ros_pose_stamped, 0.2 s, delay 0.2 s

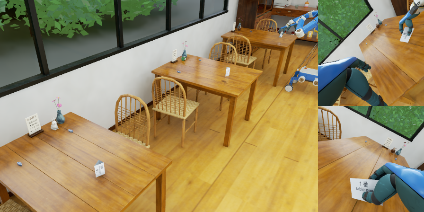R 633 -218 87, 0 27 -96, 100 -1 0, 24, tips 15 26 124, 21 62 125, 5 67 125. L 431 94 224, 0 0 -100, -100 0 0, 96, tips 15 12 123, 21 -106 124, 4 -106 125. Base. Camera -320 4599 1235, 51 -71 -49, -81 -58 0
right_pose: {position: {x: 0.6327, y: -0.2179, z: 0.0873}, orientation: {x: -0.703, y: -0.699, z: -0.097, w: 0.095}}
right_gripper: {position: 0.0243}
right_thumb: {thumb_x: 0.0148, thumb_y: 0.0255, thumb_z: 0.1241}
right_index: {index_x: 0.0205, index_y: 0.0623, index_z: 0.1252}
right_middle: {middle_x: 0.0045, middle_y: 0.0673, middle_z: 0.1253}
left_pose: {position: {x: 0.4314, y: 0.0943, z: 0.2239}, orientation: {x: 0.707, y: -0.707, z: -0.001, w: 0.001}}
left_gripper: {position: 0.0960}
left_thumb: {thumb_x: 0.0152, thumb_y: 0.0120, thumb_z: 0.1231}
left_index: {index_x: 0.0212, index_y: -0.1057, index_z: 0.1242}
left_middle: {middle_x: 0.0041, middle_y: -0.1062, middle_z: 0.1253}
base: {forward: 0.0000, left: 0.0000, turn_left: 0.000}

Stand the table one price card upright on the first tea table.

right_pose: {position: {x: 0.6007, y: -0.2167, z: 0.0771}, orientation: {x: -0.678, y: -0.676, z: -0.202, w: 0.207}}
right_gripper: {position: 0.0097}
right_thumb: {thumb_x: 0.0154, thumb_y: 0.0355, thumb_z: 0.1221}
right_index: {index_x: 0.0203, index_y: 0.0560, index_z: 0.1233}
right_middle: {middle_x: 0.0047, middle_y: 0.0633, middle_z: 0.1242}
left_pose: {position: {x: 0.4314, y: 0.0942, z: 0.2239}, orientation: {x: 0.707, y: -0.707, z: -0.001, w: 0.000}}
base: {forward: 0.0000, left: 0.0002, turn_left: 0.000}
